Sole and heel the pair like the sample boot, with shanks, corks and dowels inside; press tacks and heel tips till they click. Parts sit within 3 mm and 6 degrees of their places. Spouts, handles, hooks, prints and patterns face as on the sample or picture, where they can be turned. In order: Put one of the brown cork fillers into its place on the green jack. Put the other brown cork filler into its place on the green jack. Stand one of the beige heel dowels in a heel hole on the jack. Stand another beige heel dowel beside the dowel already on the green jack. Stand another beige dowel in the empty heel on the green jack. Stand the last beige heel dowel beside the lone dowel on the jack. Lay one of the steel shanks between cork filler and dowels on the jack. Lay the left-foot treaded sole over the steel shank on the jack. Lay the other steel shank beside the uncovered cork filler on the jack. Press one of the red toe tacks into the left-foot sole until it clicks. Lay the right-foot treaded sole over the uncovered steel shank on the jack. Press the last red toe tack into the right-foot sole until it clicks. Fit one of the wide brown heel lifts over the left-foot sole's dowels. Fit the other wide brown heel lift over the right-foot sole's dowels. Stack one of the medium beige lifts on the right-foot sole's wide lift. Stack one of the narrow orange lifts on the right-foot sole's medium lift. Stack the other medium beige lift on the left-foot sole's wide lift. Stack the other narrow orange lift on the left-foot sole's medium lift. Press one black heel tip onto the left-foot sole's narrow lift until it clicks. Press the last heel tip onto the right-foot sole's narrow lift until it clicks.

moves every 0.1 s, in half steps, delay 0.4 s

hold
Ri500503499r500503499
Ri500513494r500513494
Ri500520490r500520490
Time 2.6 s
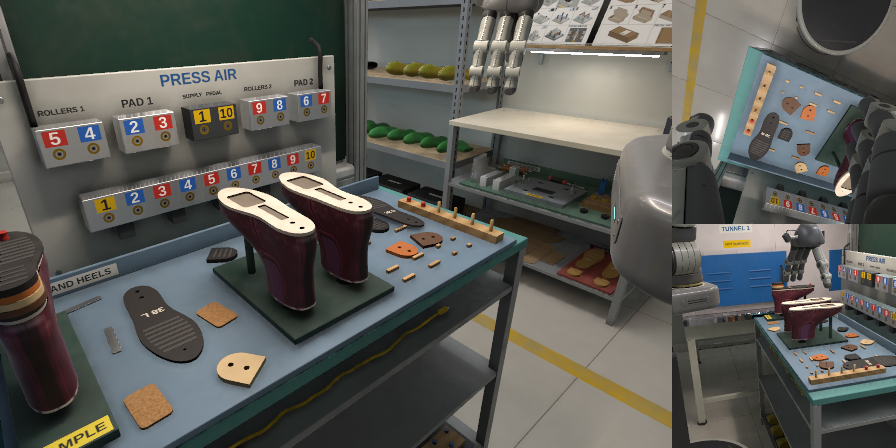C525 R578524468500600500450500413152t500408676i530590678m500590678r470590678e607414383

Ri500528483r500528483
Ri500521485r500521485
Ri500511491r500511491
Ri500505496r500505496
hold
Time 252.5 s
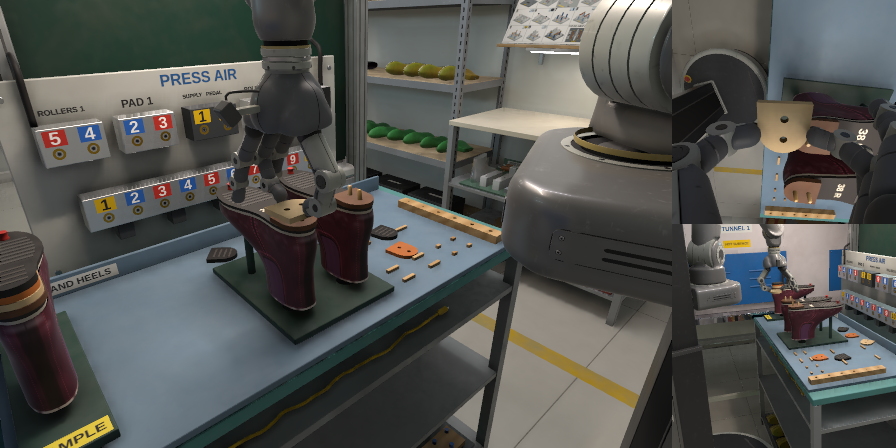C525 R485555390499600500436500577047t500464660i530599674m500534662r470599674e546414363

R535492556502576500500
R533494558502574498500
R533498558500574498500
R533506558500574500500
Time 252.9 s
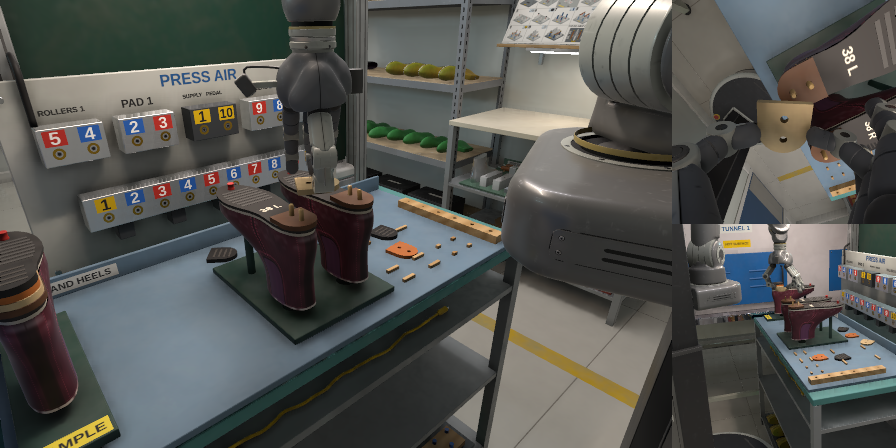C525 R493551402500600499490501599046t500464660i530595676m500533662r470596675e552412365

R531512555500570500500e473508501
R528522544500556498500
R518532532502540498500
R510532518502524500500
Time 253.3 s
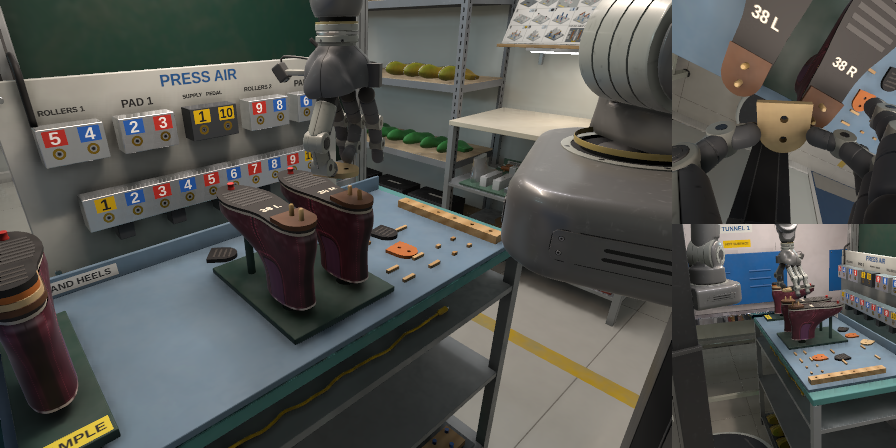C525 R501550414500600500547500588046t500464660i530595676m500533662r470595676e553412367

R505524507
R502512500
R500504500
hold
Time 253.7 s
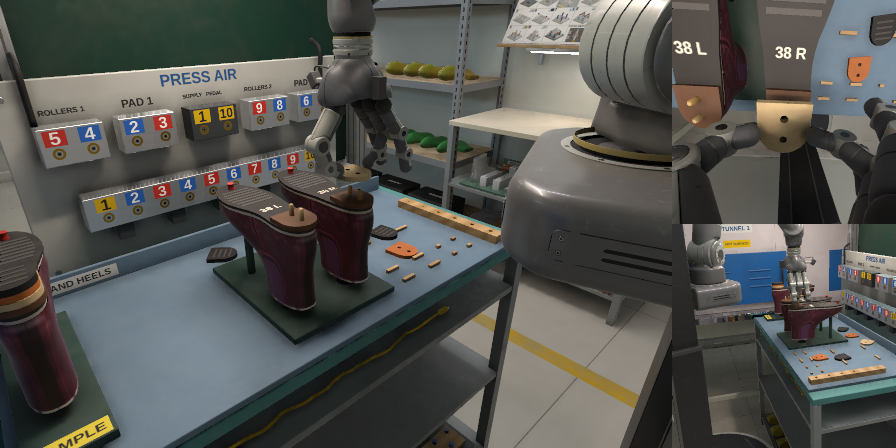C525 R506556423500600500578500563046t500464660i530595676m500533662r470595676e545415367

hold
hold
R500504498500502498500
R500508498
R500510500498500498500
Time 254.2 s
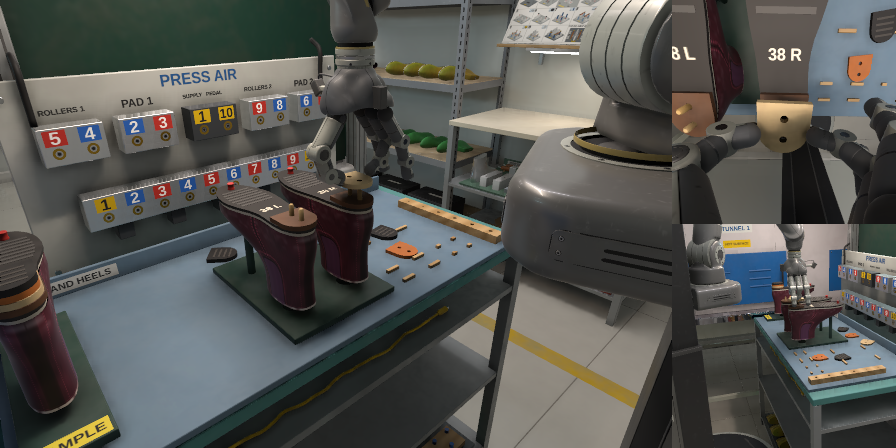C525 R506559424500600500578500562046t500464660i530595676m500533662r470595676e542416368

R500512500
R500510500
R502510500500498500500
R502512500500496500500
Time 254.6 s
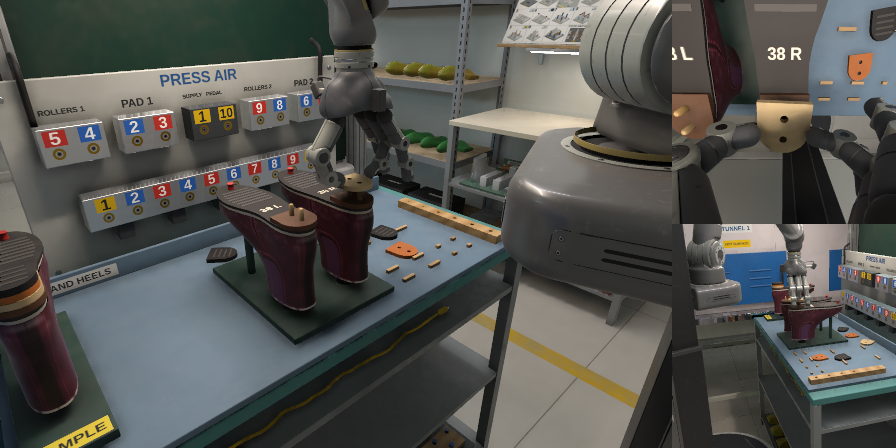C525 R506560424501600500579499561046t500464660i530595676m500533662r470595676e541416368

R502514500
R504514501500498500500
R504514499500496500500
R502514498
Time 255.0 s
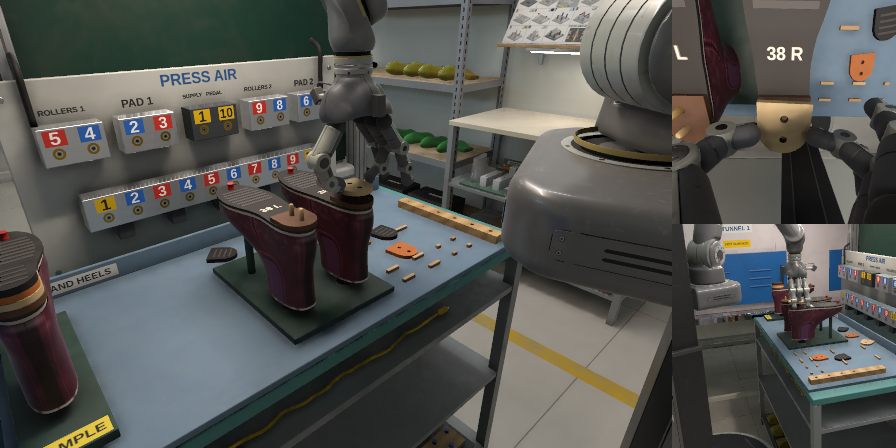C525 R506562424501600499578499562047t500464660i530595676m500533662r470595676e538418369

R500500500500500500500
R502496500
hold
hold
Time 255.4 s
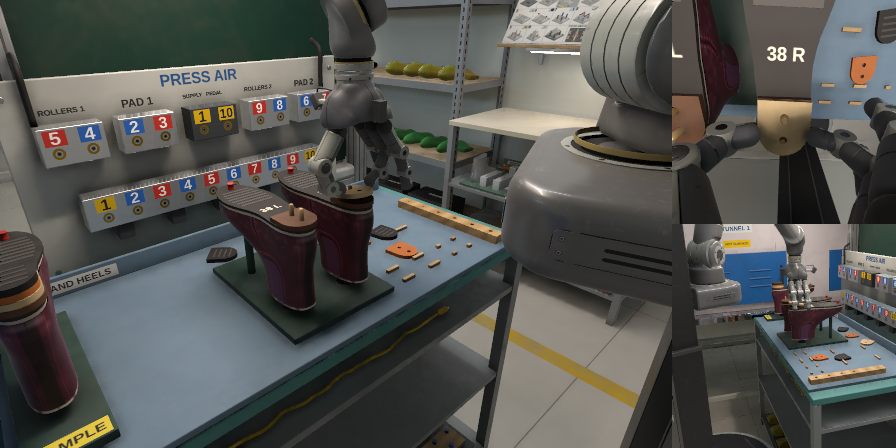C525 R507564424501600500577499564047t500464660i530595676m500533661r470595676e537418370

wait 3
R502498498504498503500
R502498498507498507500
R505498497508500510500
R502500498510500510500
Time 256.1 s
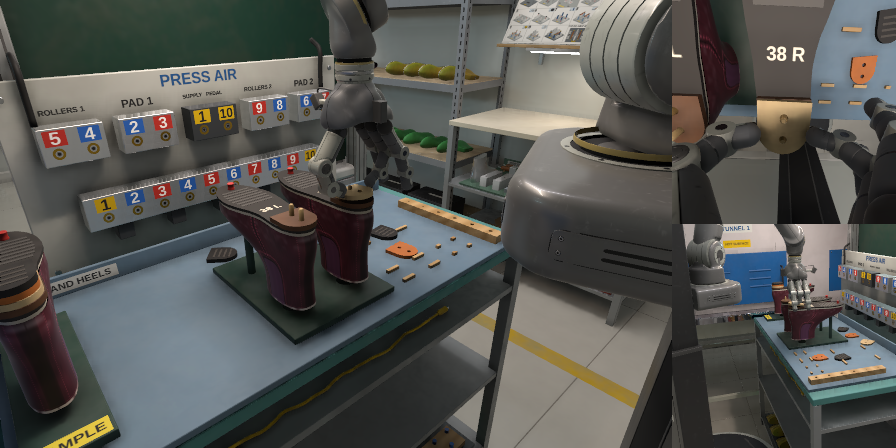C525 R507564424501600500577499564046t500464660i530595676m500533662r470595676e537418370

R502502498507498507500
R502506498
R502512500
R502514500500498500500
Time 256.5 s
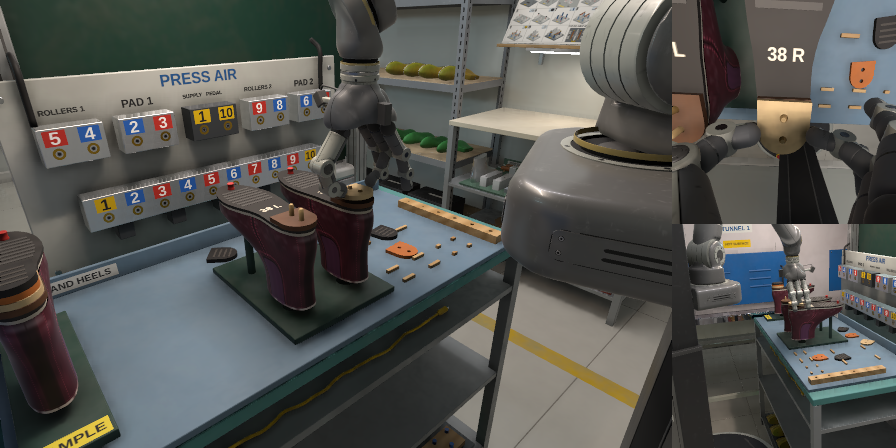C525 R507564424496600504576500564046t500464660i530595676m500533662r470595676e541417369

R502512500
R502514500
R500512500
R500500500500500500500t500519491i500500501m500473488r500499501
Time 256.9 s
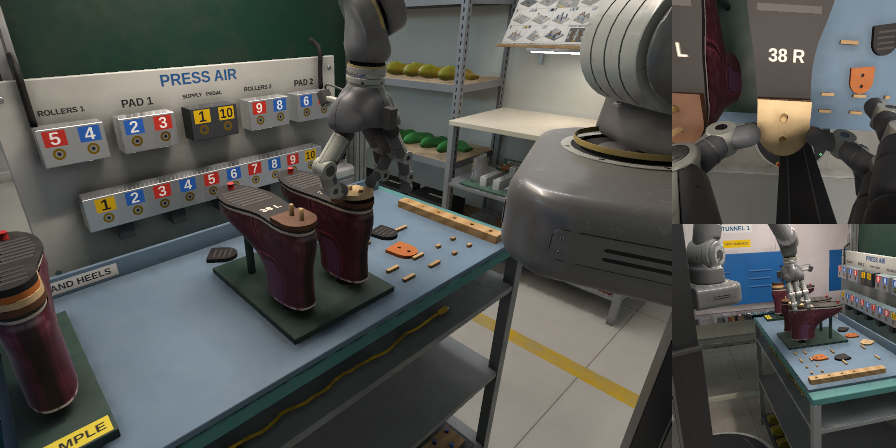C525 R507565424493600507576501565047t500463660i530595676m500533661r470595676e543416370

hold
hold
hold
hold
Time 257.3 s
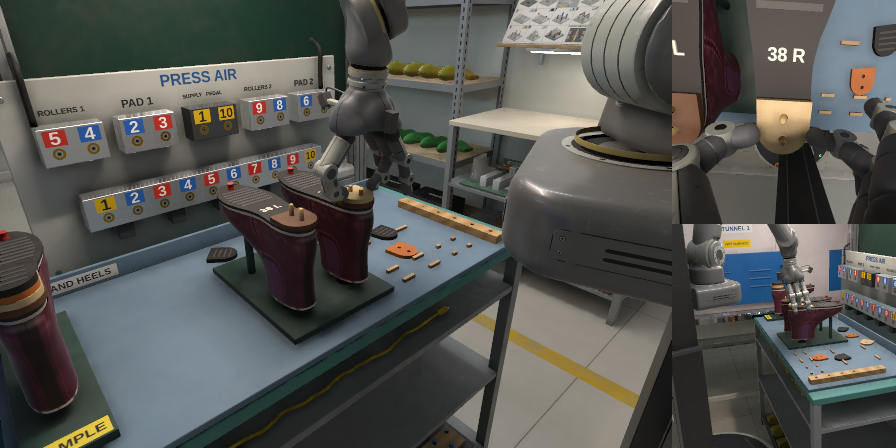C525 R507565424492599507575501566047t500463660i530595676m500533661r470595676e542416370

hold
Rt500517492m500476490
Rt500507498m500490497
Rt500499501m500501500
Rt500498503m500502500
Rt500497505m500504501
Rt500497505
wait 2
Rt500500499
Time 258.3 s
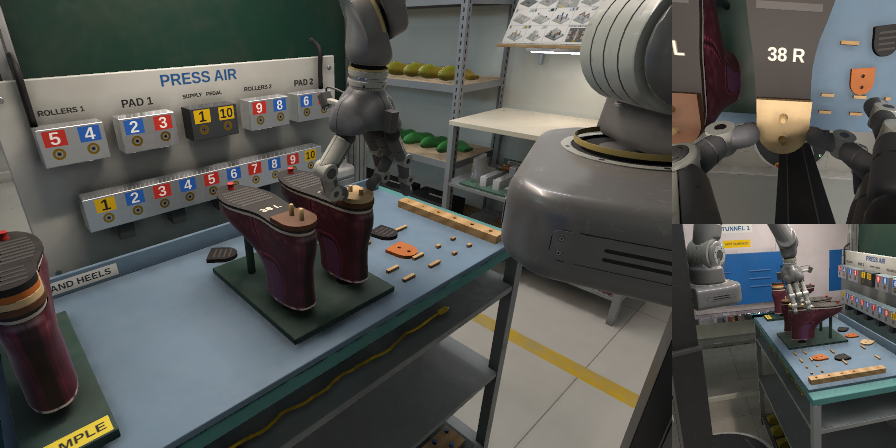C525 R507565424492599507575501566048t500462661i530595677m500533661r470594677e543416370

Rt500501498
R500498500t500502497
R500488500t500503496
R502478500
R509470506498500498500t500499500i500510495m500502503r500510495
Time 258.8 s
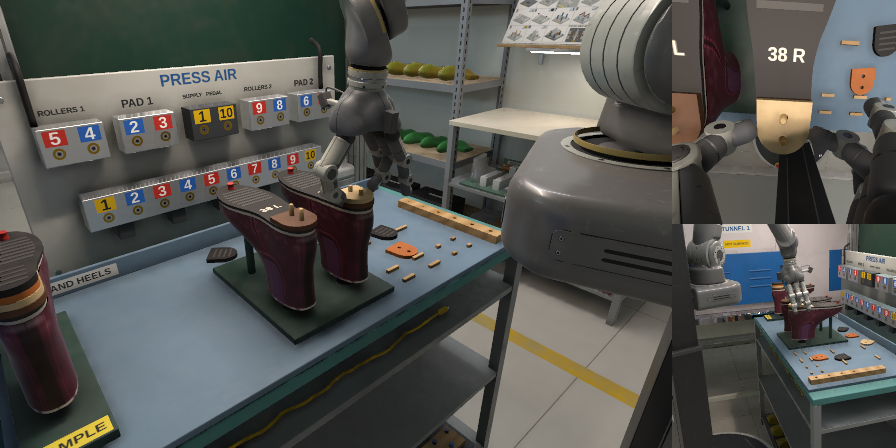C525 R507565424492599507575501566054t500459666i530595677m500536662r470594677e542416370

R515466515498498498500t500499500i500517491r500519490
R530474535498494498500t500499501i500517490m500501502r500523486
R546486552498492498500i500513491r500516489
R556504567496494497500i500507495m500499500r500511491
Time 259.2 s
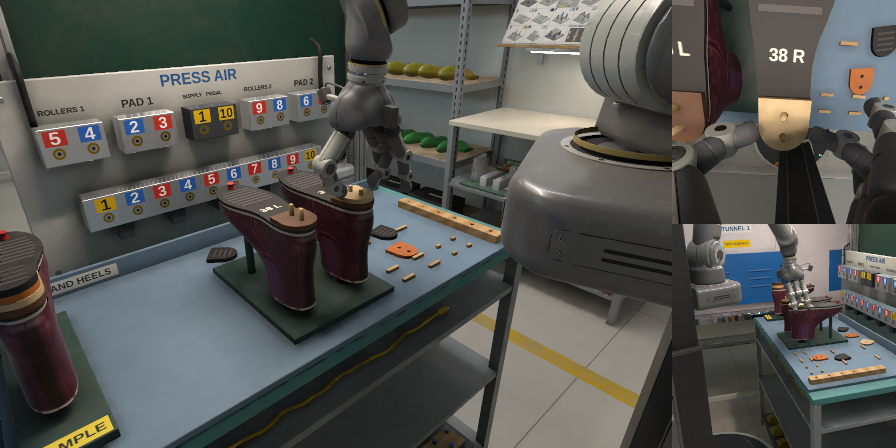C525 R507563424492599507575501566051t500462662i530595677m500536662r470594677e545415369

R558524573496494497500t500501498i500513489m500498497r500508493
R553540568499494496500t500503498m500496499r500505496
R545550560499494496500t500501498m500499498r500503497
R536566552498496498500t500500499
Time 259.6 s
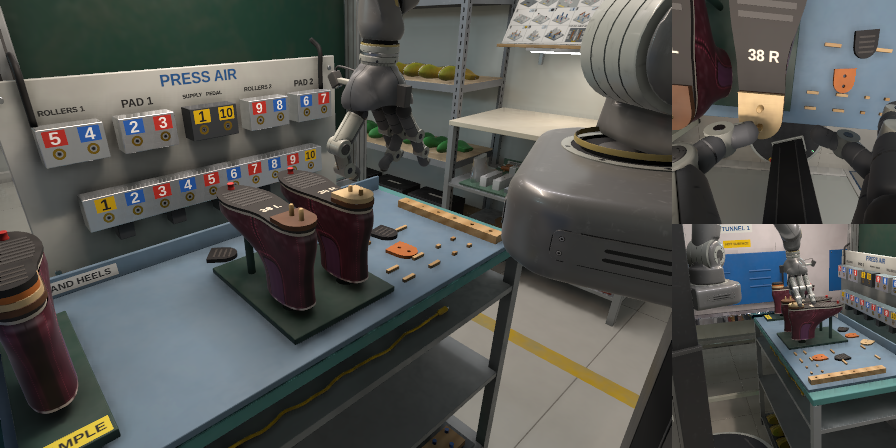C525 R514557431494600506573501569055t500460663i530612668m500538665r470616664e550413371

R529582547498498498500
R524590544500498498500
R521594539500498498500
R519594537500498498500
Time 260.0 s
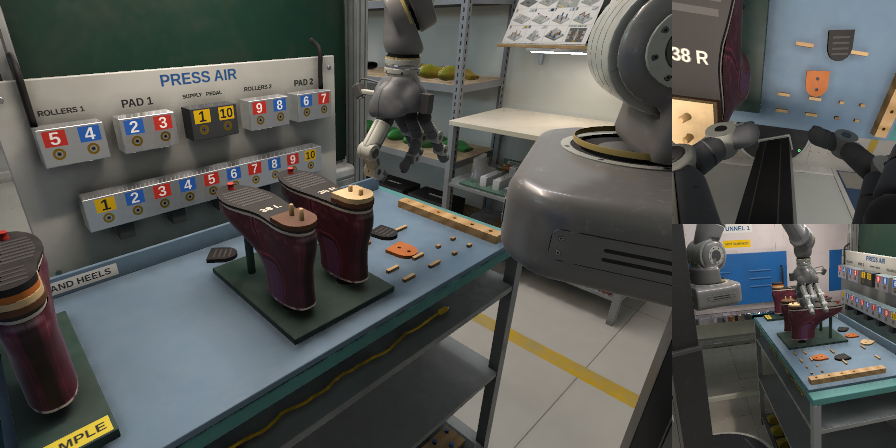C525 R526565446496600503569501572050t500462661i530623658m500536663r470624658e541418384

R517594536500498498500
R513586527500498498500
R509572518500500498500
R504550511
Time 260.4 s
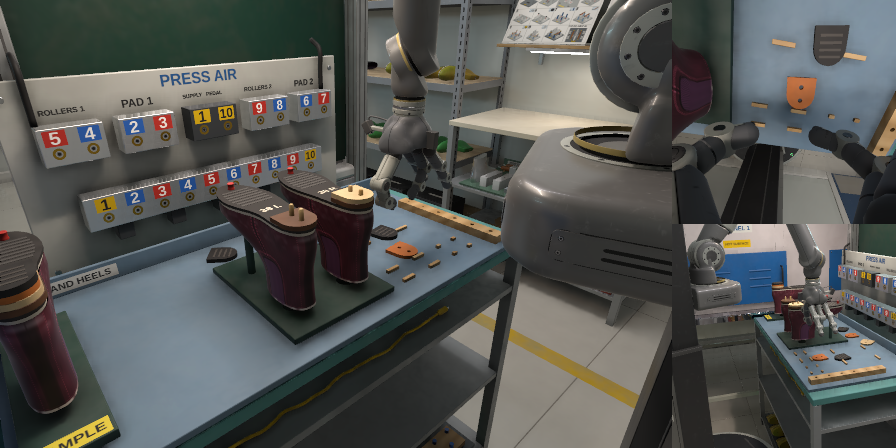C525 R532585456498600501568501573051t500462660i530624657m500536662r470624657e532431404

R501532504
R500516502
R500504500
hold
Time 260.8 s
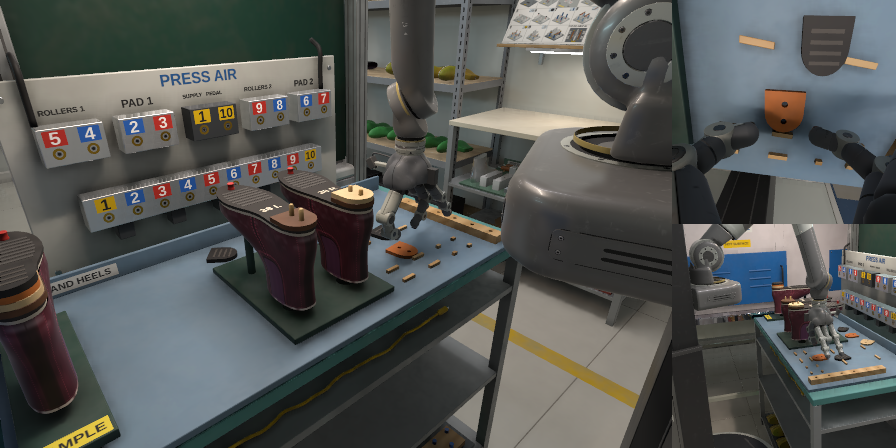C525 R535604462500600500567500574051t500462661i530624657m500536662r470624657e529445421

hold
R498512498
R499522496
R500522498
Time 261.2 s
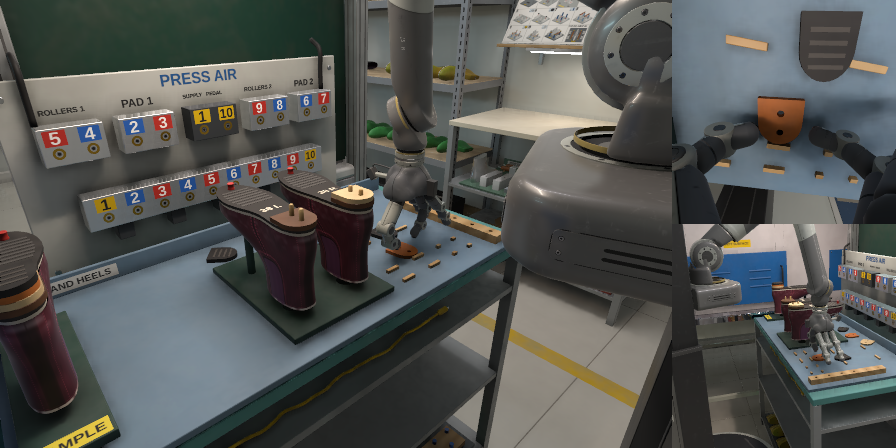C525 R535609463500600500567500574051t500462661i530624657m500536662r470624657e529449425

R500516500
R500510500
R500506500
hold
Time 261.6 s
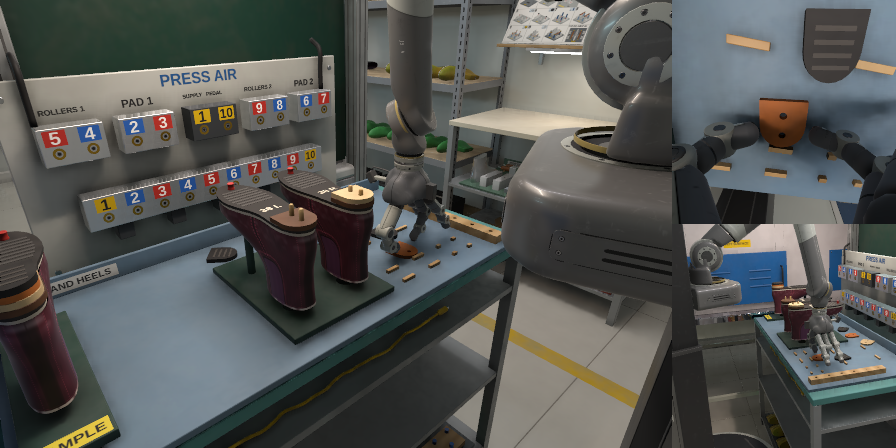C525 R535611462500600500567500574051t500462661i530624657m500536662r470624657e529450426

hold
R500500500t500504497m500495498
Rt500510497
Rm500495498
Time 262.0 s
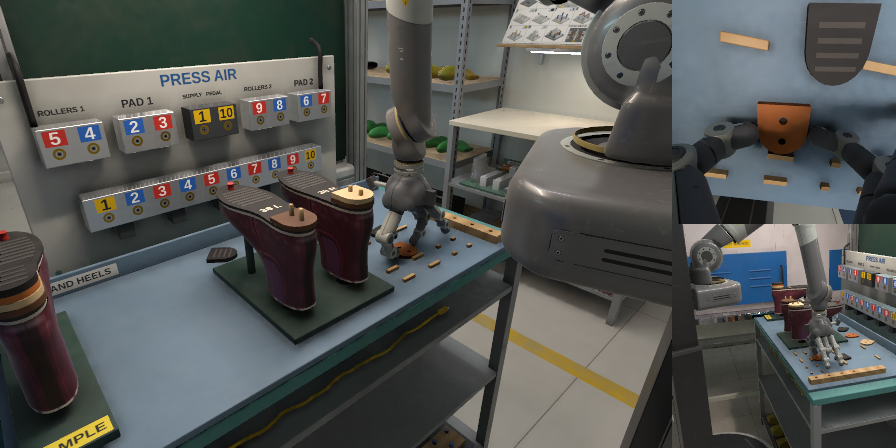C525 R535614462500600500567500574051t500462661i530624657m500536662r470624657e530452428

Rt500500501r500500501
Ri500497503m500495499r500498502
Rt500499500i500495505m500495498r500496504
Rt500501498i500494505m500495498r500494505
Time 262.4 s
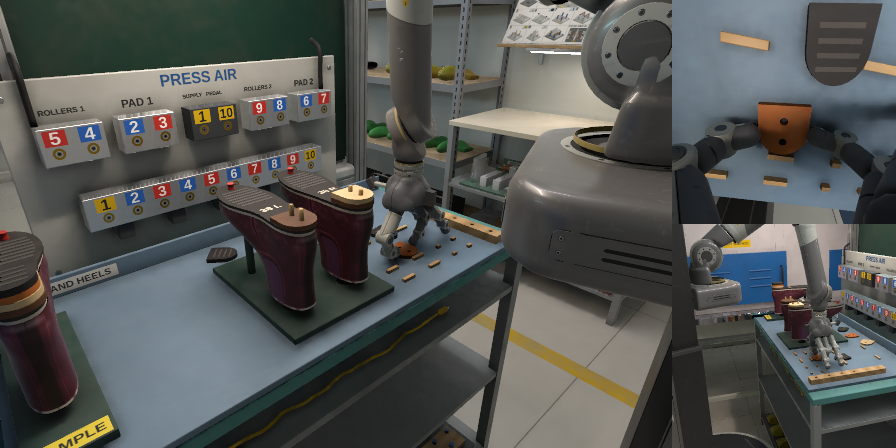C525 R535614462500600500567500574046t500465659i530624657m500533661r470624657e530452428

Rt500502498i500497503r500495504
Rt500503498m500495498r500496503
Rt500504498i500498501m500494498r500497502
Ri500499501r500497502
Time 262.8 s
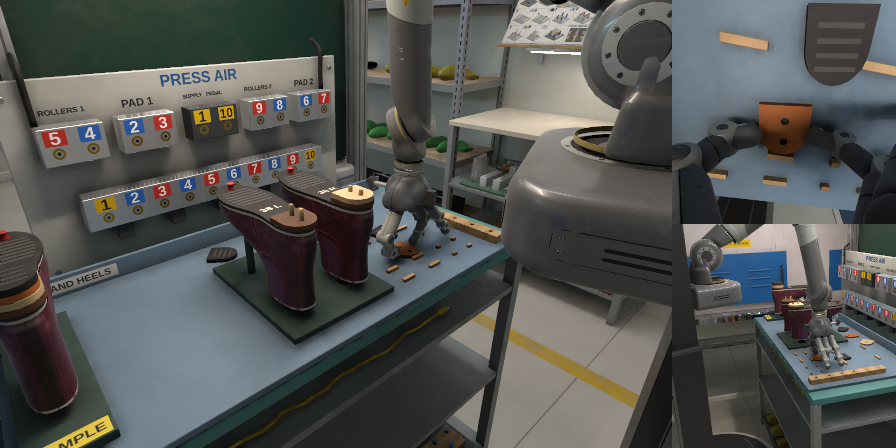C525 R535614462500600500567500574045t500465659i530623659m500533660r470623658e530452428

R500498500t500505498i500498501m500493498r500497502
Ri500497502m500492498r500497502
Rt500506498i500498502m500491497
Rt500506497i500496503m500490496r500497502
hold
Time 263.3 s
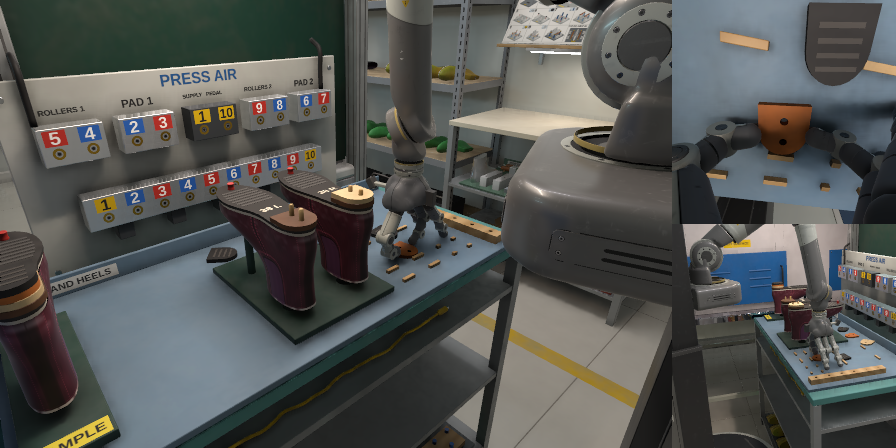C525 R535614462500600500567500574045t500464658i530618662m500532660r470616664e530452428

Rt500508497i500498501m500488496r500498502
Ri500498501m500488495r500498502
Ri500497502m500487495r500497502
R500498500
R500496500t500509496i500497502m500485494r500497502
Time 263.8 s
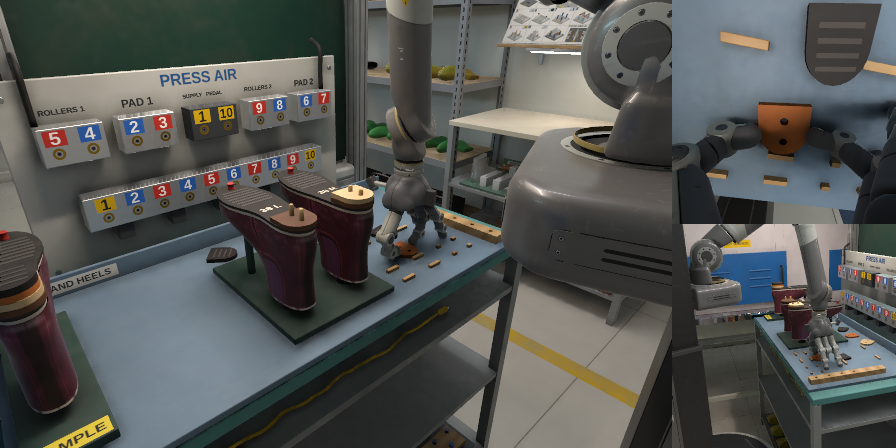C525 R535614462500600500567500574045t500464658i530613667m500532660r470612666e530452428

R500496500
R500494500t500510496i500497502m500484494r500497502
R498484500t500511496i500497502m500483493
R498474498
R497464493t500512495i500497501m500481492r500498501
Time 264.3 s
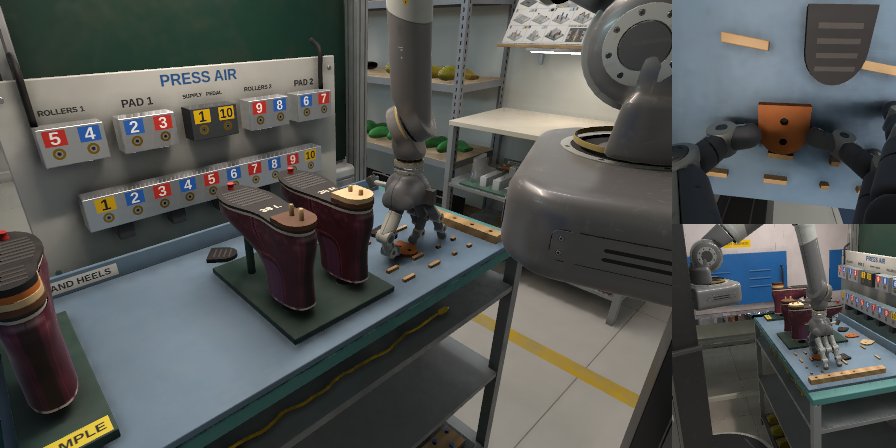C525 R535613462500600500567500574045t500464658i530610668m500532660r470609669e530452428

R496454491r500497502
R491434484498502500500t500513494i500498501m500480491
R488416477
R485406472500502500500t500514494i500498501m500478490r500497501
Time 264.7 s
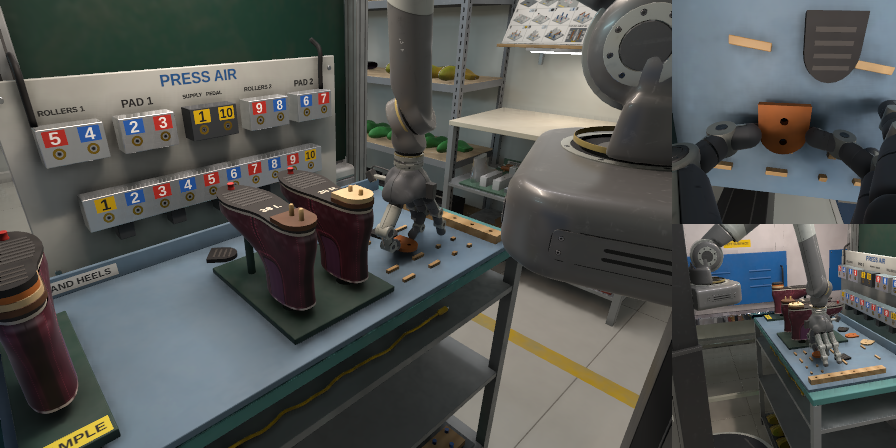C525 R535609462500600500567500574045t500465658i530607670m500532660r470607670e530449425

R484400468500504500500
R481398465t500515494i500497502m500477490r500497501
R476402460498502498500
R470408457498504498500t500516493i500497502m500476489r500498501
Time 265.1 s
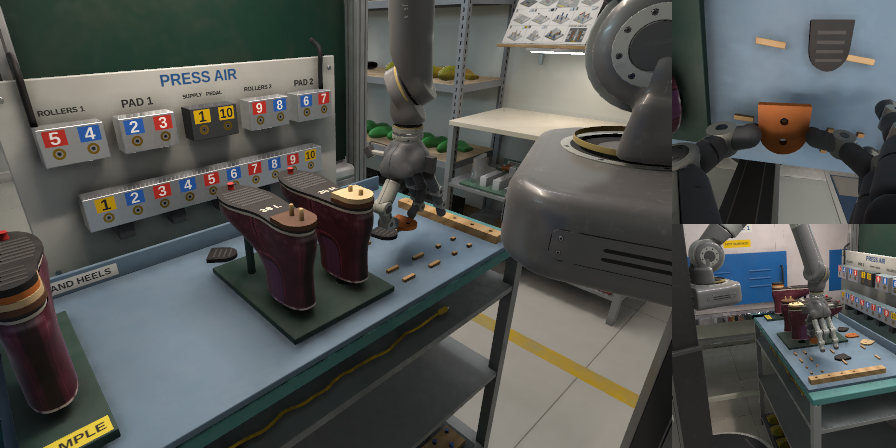C525 R532593458500600500568500573045t500465658i530604671m500532660r470604672e529439413

R463418452m500475488r500498501
R453434441498504500500t500517492i500497501m500474488r500497502
R443450431498506498500
R437466428498506498500t500518492i500497501m500473487r500497502
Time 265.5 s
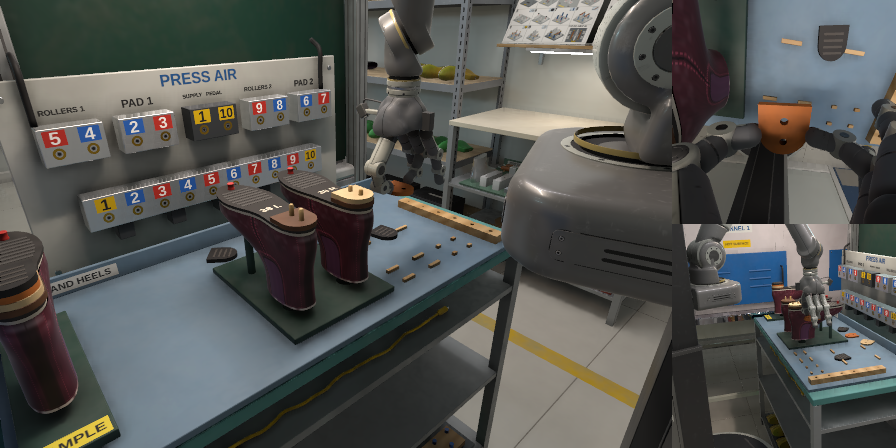C525 R528571450499600501570500571045t500465658i530602673m500532660r470601673e534424392

R437478430498506500500
R450496445t500518491i500498501m500472486r500497501
R465512460498502500500
R480520479500502500500
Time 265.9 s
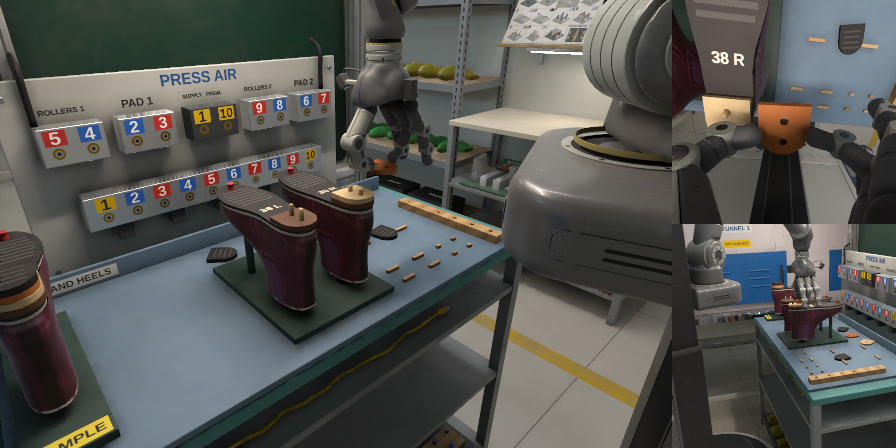C525 R517557436500600501573500568045t500465658i530598675m500532660r470598675e543416375

R493520494
R500512498
R502504500
Ri500499501
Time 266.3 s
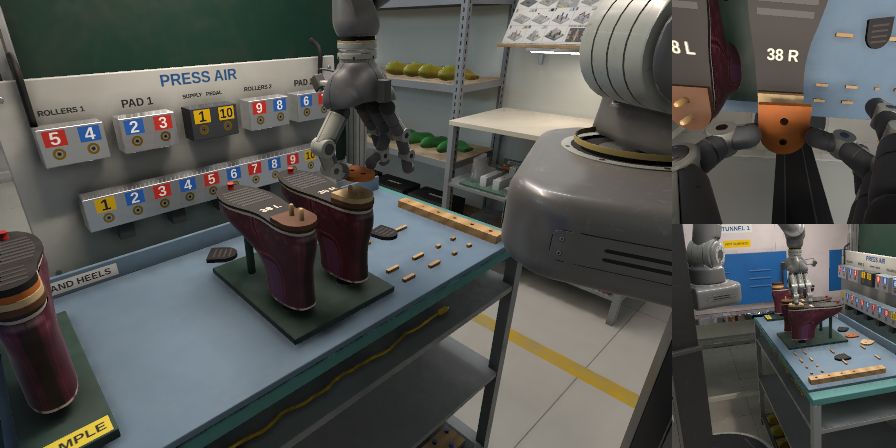C525 R507557425501600500575499566045t500465659i530596675m500532660r470595676e543415368

hold
R500500500
R500504500
R500508500500502500500
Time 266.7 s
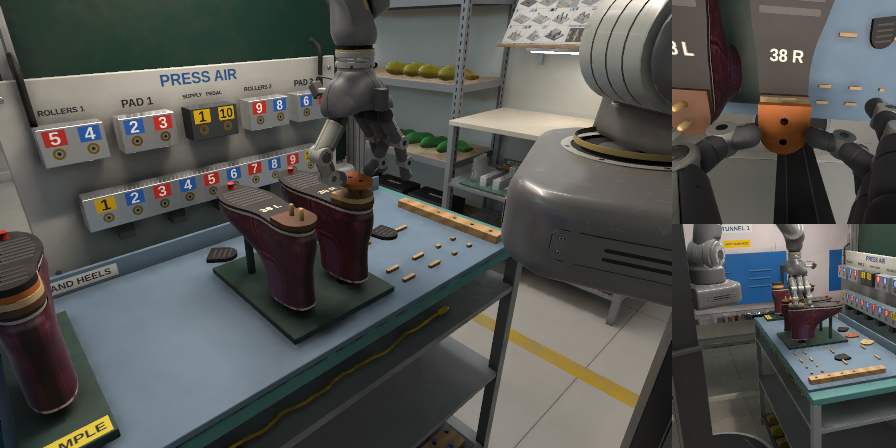C525 R506559424500600500575499566045t500465659i530596676m500532660r470595676e541417368

R500508500
R500508500
R500508498
R500510498
R502510498
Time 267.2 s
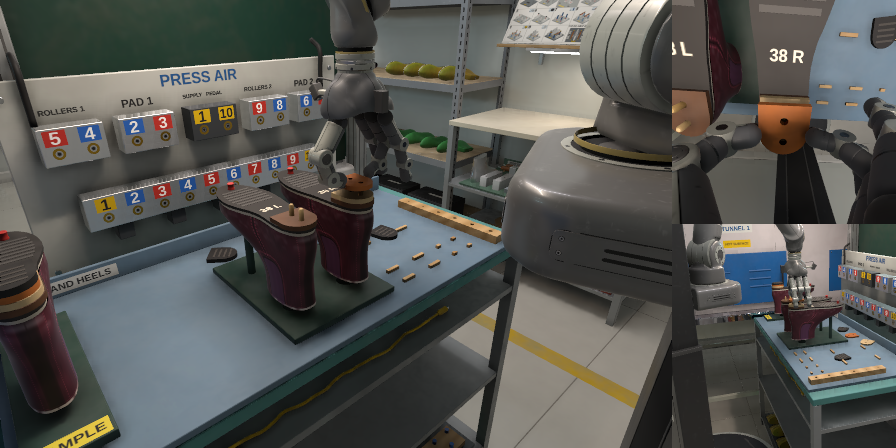C525 R506560424500600500575500566045t500465659i530595676m500532660r470595676e540417368

R502512498
R502512498
R502512498
R502514498
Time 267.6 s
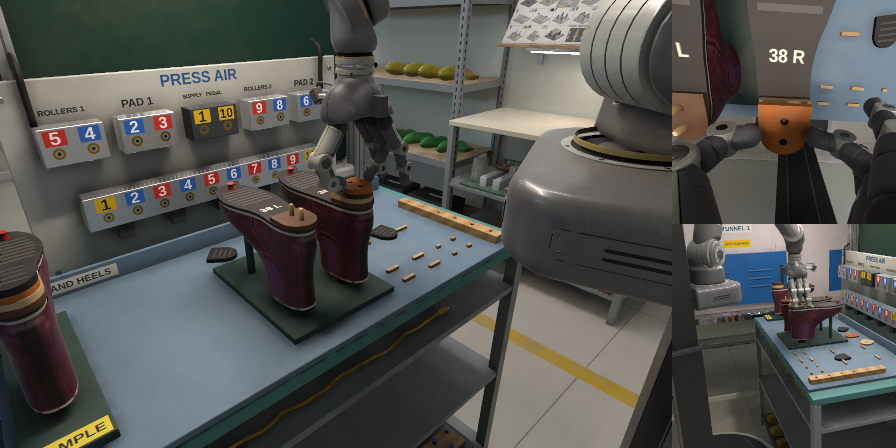C525 R506562424500600500576500565045t500465658i530595676m500533660r470595676e538418369

R500500500
hold
hold
hold
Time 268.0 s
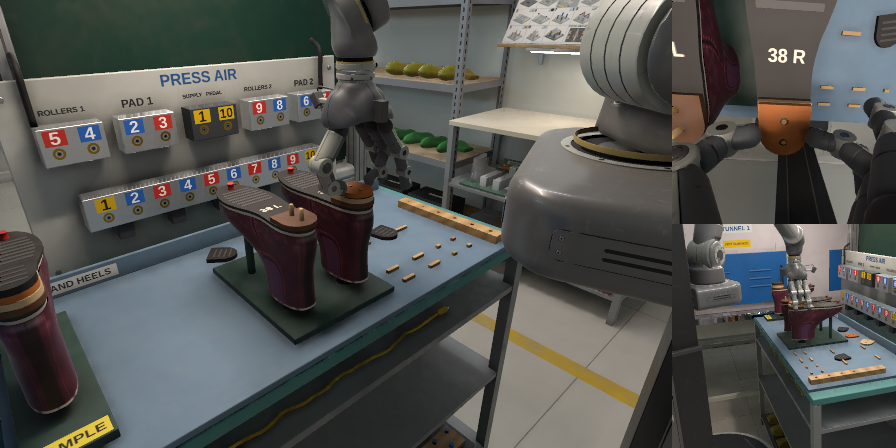C525 R507564424500600501576500565045t500465658i530595676m500533660r470595676e537418369

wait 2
R500500498t500516493m500476489
R500498498t500507497m500489496
R500498498498502500500t500499501m500500501
Rt500498503m500502500
Rt500497504m500503500
Rt500500501
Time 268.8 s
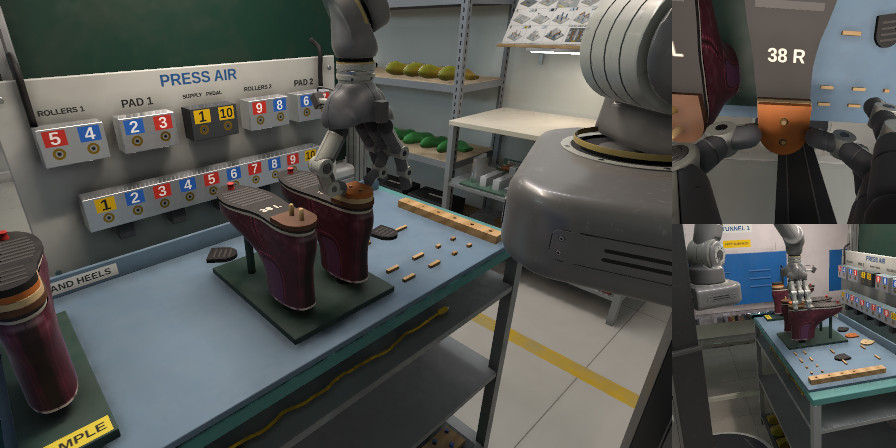C525 R507564424500600501576500565045t500464658i530595676m500532660r470595676e537418369

Rt500500499i500511494m500503503r500511494
Rt500500499i500517491r500520489
Rt500499500i500519489r500520488
Ri500516489r500517488
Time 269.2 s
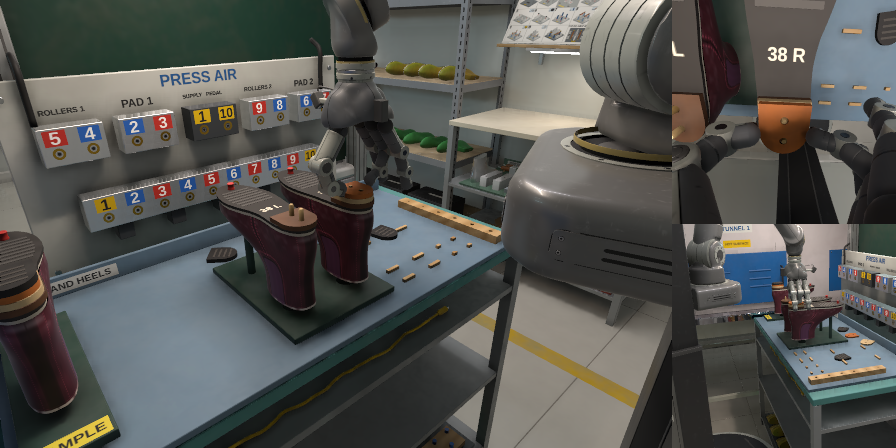C525 R507563424500600500576500565047t500463660i530595676m500533660r470595676e537418369

Ri500511492r500511491
R500490502500498500500t500499500i500509492r500508494
R501478504502496502500i500506495
R498472518502488502500i500505496r500502499
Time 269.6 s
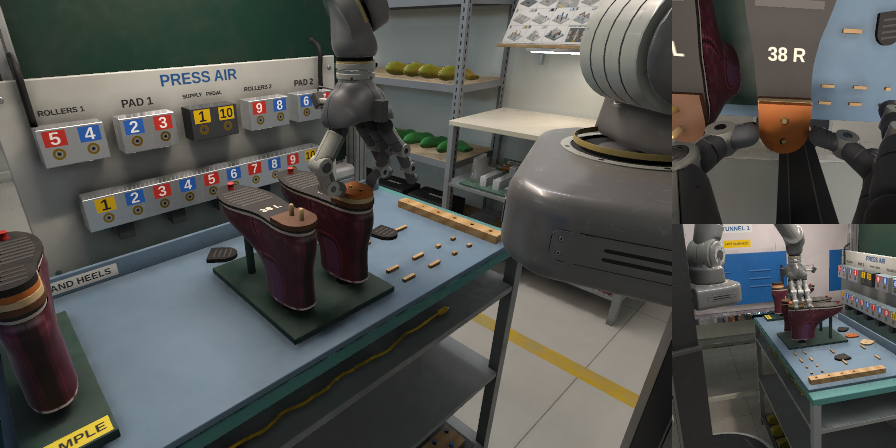C525 R507564424500600500576500565051t500462660i530611668m500537663r470612667e537418369

R497474536499478504500t500499501m500500501
R492484560499464506500i500502498
R490496580501450506500r500501499
R490508586501442506500
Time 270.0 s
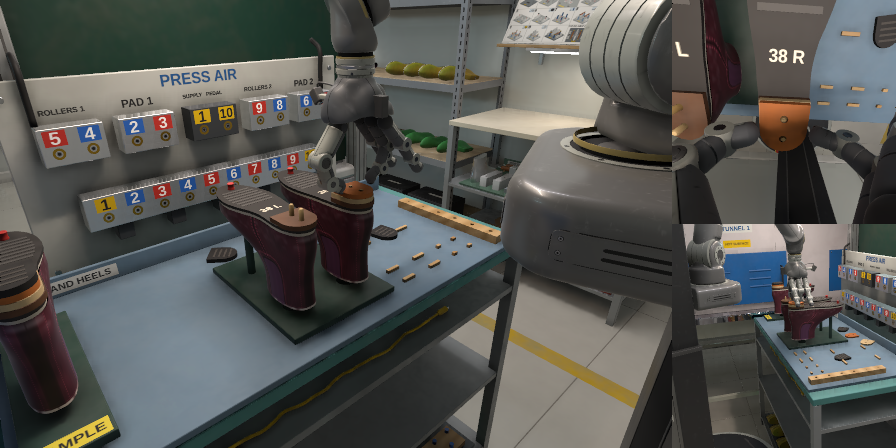C525 R506561424499600500575500566052t500462661i530620661m500537663r470624657e540417369

R493520582499440506500
R496530581499438506500
R498540581499434506500r500502498
R498550577497430505500
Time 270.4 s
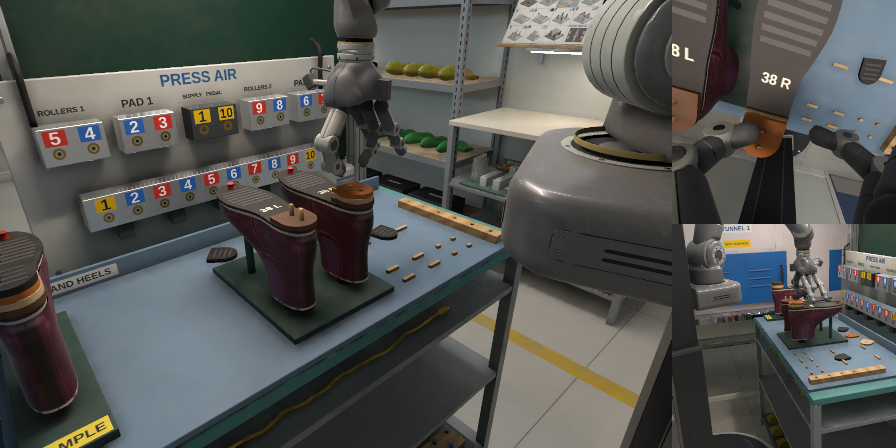C525 R505557437496600500554503584053t500461662i530625657m500537664r470623658e540418376

R499558573496428507500
R500560571496428507500
R500562569497428505500
R496566567497428504500
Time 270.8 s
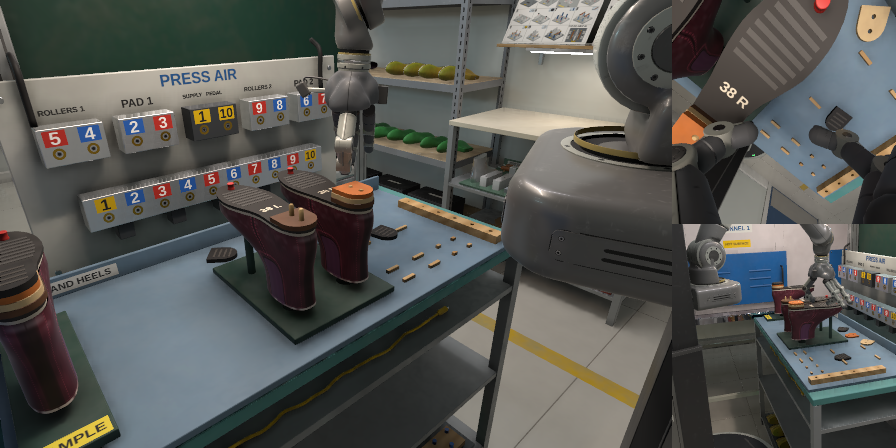C525 R504564455493600495508505600053t500461662i530625657m500537664r470623658e534425394

R496570567495428503500
R497572565495430503500
R497574563496434501500
R495574556496444501500
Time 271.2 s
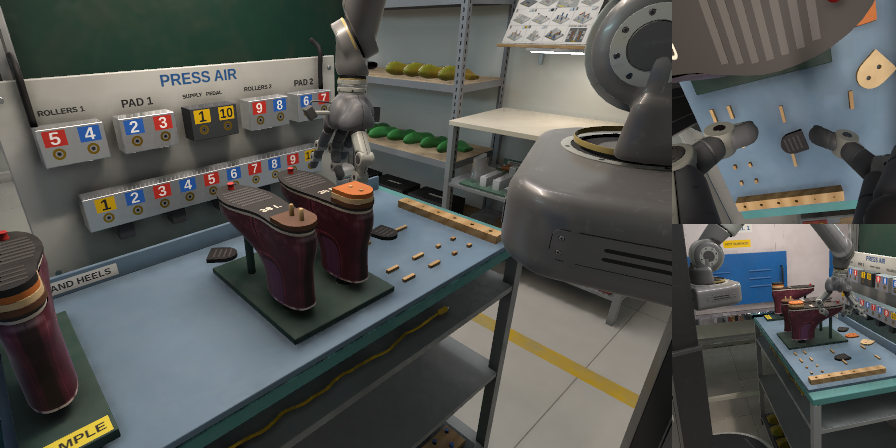C525 R503577471494599487453508588053t500461662i530625657m500537664r470623659e532438415

R493568542496460501500
R496554528498478500500
R497536514502490500500
R497520504
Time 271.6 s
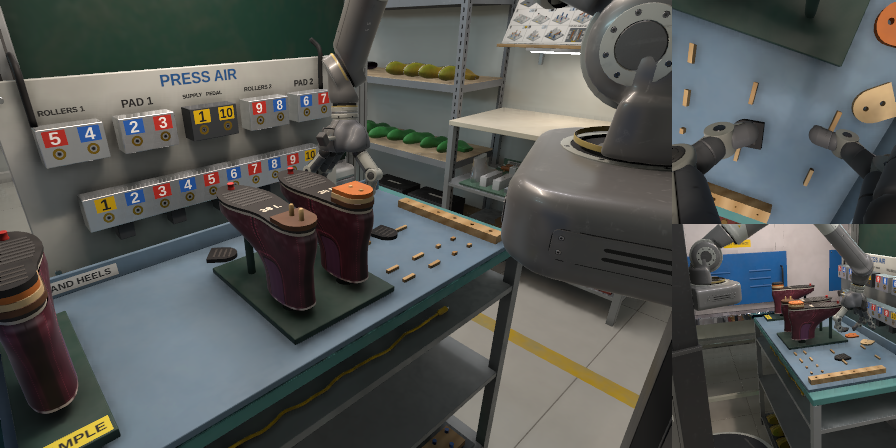C525 R503593486502598481414511550053t500461662i530625657m500537664r470623659e530458433

R500508500
R500500500500500500500
R500498500
hold
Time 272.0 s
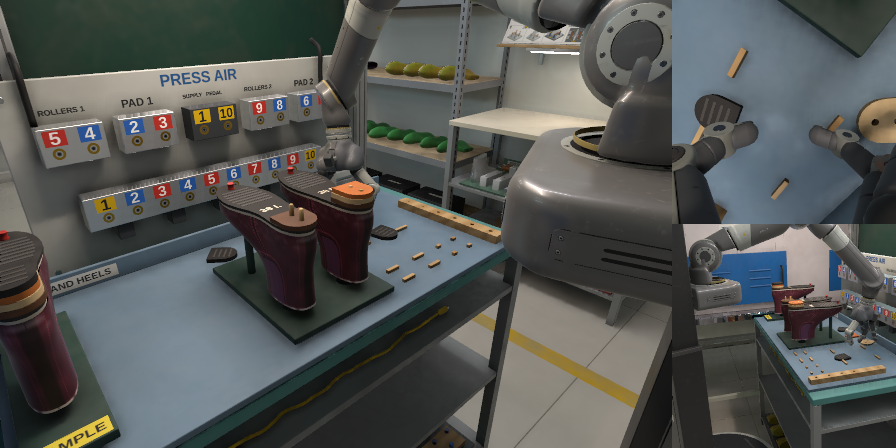C525 R502606492506598479406512531053t500461662i530625657m500537664r470623659e529472440

R500504502
R497512504
R498518502
R500518500
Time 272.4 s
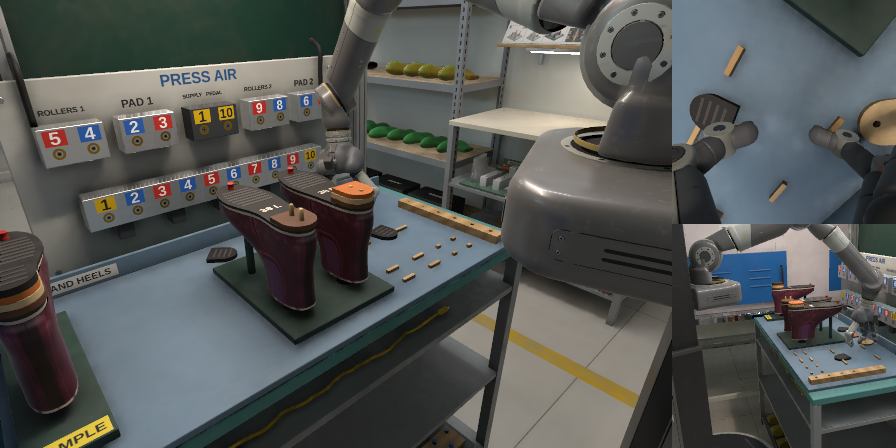C525 R502607492506598479405512530053t500461662i530625657m500537664r470623659e529473440

R503514496
R502506490
R504502482r500502498
R507500477r500502498
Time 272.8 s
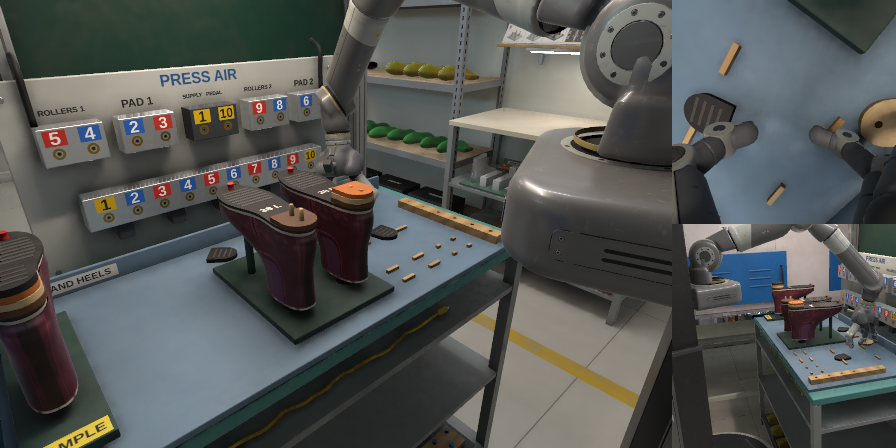C525 R501609493506598479406512530053t500461662i530625657m500537664r470623659e529475441

R507500475
R508500473r500503497
R506500473
R506500473
